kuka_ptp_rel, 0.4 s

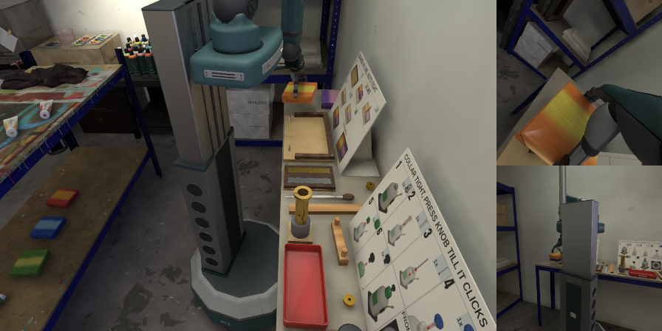R joints -78 62 121 -41 -15, 151 440 125, 16 0 -99, 1 100 0, 96, tips 16 -23 117, 21 117 117, 5 116 120. Torso joints 898. Base. Camera 394 -796 735, -30 71 -64, 94 34 -6

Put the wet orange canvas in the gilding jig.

PTP_REL {A1 -0.02, A2 0.12, A3 -0.18, A4 0.10, A5 0.02}
SET_base({forward -57.8, left 6.2, turn_left -12.75})
